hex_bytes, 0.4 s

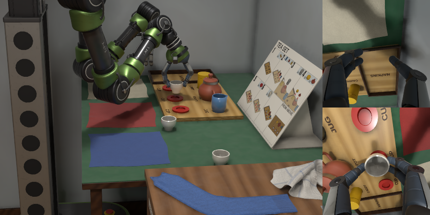R 74 670 2004, 0 100 0, -100 0 5, 45, tips 0 -31 145, 12 31 147, -12 31 147. L -40 660 2289, 0 100 0, 8 0 100, 59, tips 0 39 145, 12 -38 147, -12 -38 146. Base. Camera 763, 1 36 93, 100 -2 0

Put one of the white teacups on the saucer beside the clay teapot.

79F8228B3800800800C3D800800800800800800800800800800800800800800800872800800800800800800800800800800800800
